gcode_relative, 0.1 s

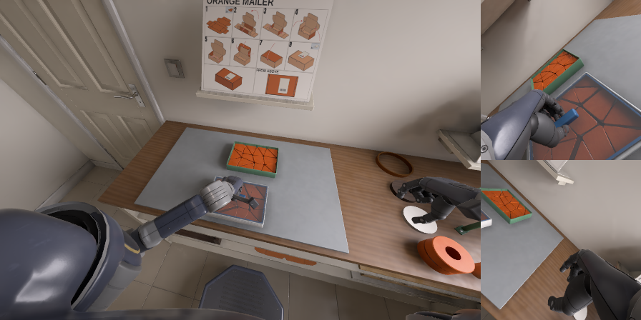R 381 -381 262, 0 1 -100, 98 18 0, 35, tips 15 13 125, 15 80 125, 7 44 74, -10 40 66, -21 39 59. L 403 102 72, 2 -1 -100, -100 8 -2, 12, tips 15 -34 123, 20 -62 125, 4 -61 125, -13 -60 121, -28 -57 109. Base. Head 13 50. Camera 104 16 668, 63 15 -76, 23 -97 0

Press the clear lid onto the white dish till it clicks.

T1 G91 G1 X0.5 Y0.1 Z-0.2 A0.0 B0.0 C0.0 S34.5
T2 G91 G1 X0.6 Y0.1 Z4.8 A0.0 B0.0 C0.0 S0.0
